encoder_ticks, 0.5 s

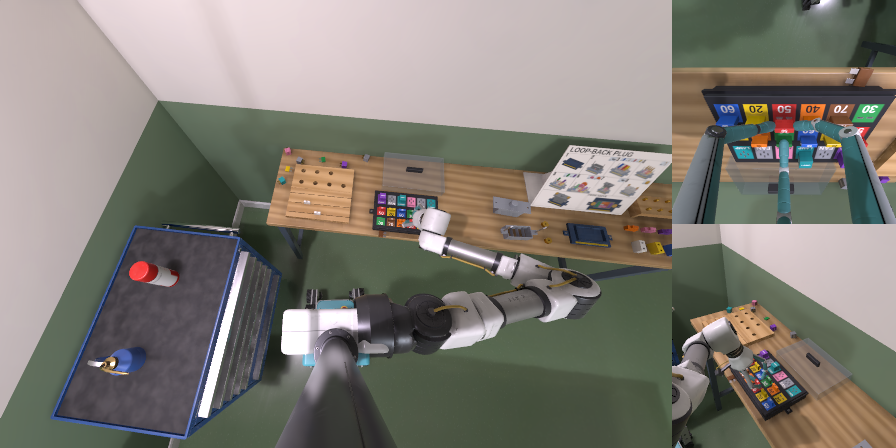R joints 68 84 -103 138 36 -62 18, 449 -356 67, 40 -6 -92, 57 80 20, 27, tips 0 -21 199, 19 12 199, -14 8 198. Torso joints 452. Base. Camera 33 -11 1095, 36 0 -93, -1 -100 -1
2822,3000,875,3616,2456,1338,2251,27,0,-21,199,19,12,199,-14,8,198,452,0,0,2048

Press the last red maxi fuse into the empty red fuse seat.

2817,2997,872,3609,2448,1344,2254,3,0,-8,195,5,-1,194,-3,2,194,452,0,0,2048
